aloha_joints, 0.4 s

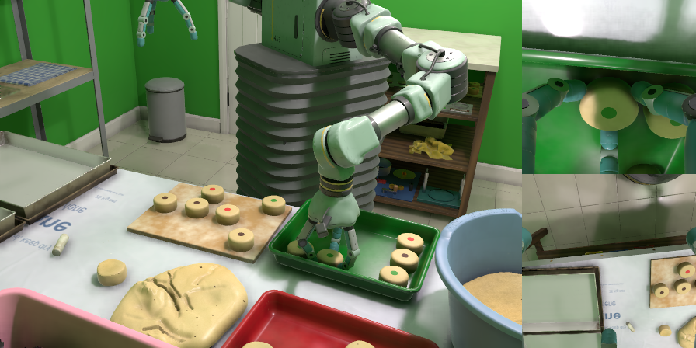R joints 111 21 -83 97 -113 126 125, 449 -55 333, 0 0 -100, 0 100 0, 142, tips 0 -82 147, 71 41 147, -71 41 147. L joints 65 82 -81 83 -117 87 -46, 386 602 26, 0 0 -100, 93 -37 0, 46, tips 0 31 146, 28 -15 146, -27 -15 146. Torso joints 332. Base. Camera 963 1281 649, -47 -76 -45, -86 52 2
[1.130, 1.426, -1.422, 1.443, -2.044, 1.518, -0.809, 0.33, 0.000, 0.031, 0.146, 0.028, -0.015, 0.146, -0.027, -0.015, 0.146, 1.941, 0.363, -1.457, 1.689, -1.967, 2.198, 2.181, 1.00, 0.000, -0.082, 0.147, 0.071, 0.041, 0.147, -0.071, 0.041, 0.147, 0.332, 0.000, 0.000, 0.000]

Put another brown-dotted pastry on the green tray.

[1.233, 1.408, -1.379, 1.546, -2.150, 1.714, -0.769, 0.36, 0.000, 0.033, 0.146, 0.030, -0.016, 0.146, -0.030, -0.017, 0.146, 1.941, 0.364, -1.457, 1.688, -1.967, 2.198, 2.179, 1.00, 0.000, -0.082, 0.147, 0.071, 0.041, 0.147, -0.071, 0.041, 0.147, 0.332, 0.000, 0.000, 0.000]
